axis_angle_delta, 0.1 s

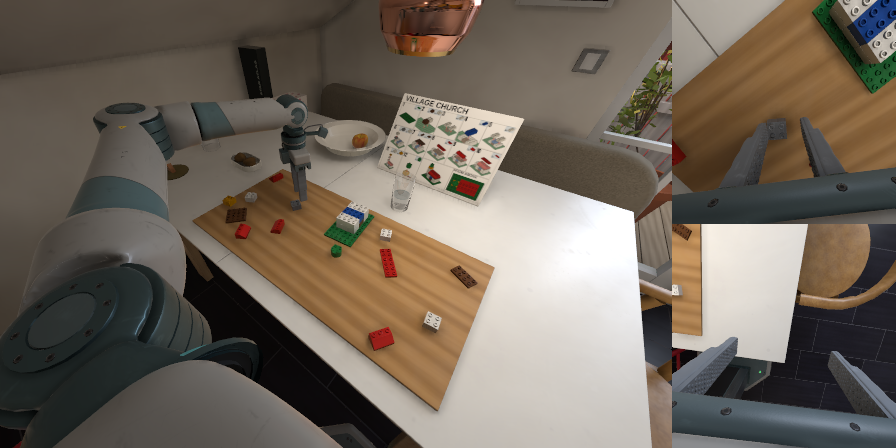R 420 -309 331, 0 0 -100, 0 -100 0, 128. L 576 566 77, 0 0 -100, -46 -89 0, 46. Base. Head 38 43. Camera 119 52 575, 57 45 -69, 62 -78 0

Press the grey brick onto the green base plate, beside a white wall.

right position: 0.0 0.0 0.0; rotation: -0.36 0.93 -0.03 0.1
left position: -1.0 2.1 -2.1; rotation: 0.03 -0.04 -1.00 4.1
